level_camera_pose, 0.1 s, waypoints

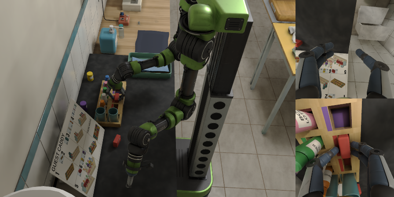R -164 1365 1240, 3 100 -2, 100 -3 -8, 30, tips 0 -24 146, 12 23 147, -12 23 147. L -59 1229 635, -18 98 2, -6 0 -100, 55, tips 0 37 145, 12 -35 147, -12 -35 147. Base. Camera 1416, 2 74 67, 100 -2 0
R459841560503600498600497492030t500500500i500500500m500500500 L485807409482598502494500400055t500500500i500500500m500500500 B500500500

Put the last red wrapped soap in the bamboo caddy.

R459835560504600498600496492030 L485807409483598501494500400055
